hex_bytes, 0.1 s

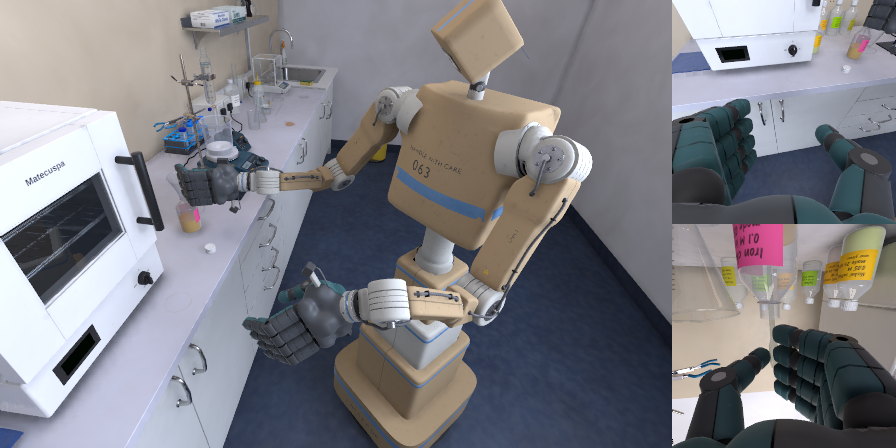R -454 529 949, -100 3 1, -1 0 -100, 4, tips 0 -34 183, 43 -4 171, 14 -4 171, -14 -4 171, -43 -4 171. L -104 607 500, -83 50 25, 29 0 96, 92, tips 0 61 180, 43 -57 184, 14 -57 184, -14 -57 184, -43 -57 184. Camera 726, 2 58 82, 100 -4 0

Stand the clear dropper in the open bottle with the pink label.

800800800800800800FFF80080080080080080080080080080080080080080080080080080080080080068A800800800800800800800800800800800800800800800
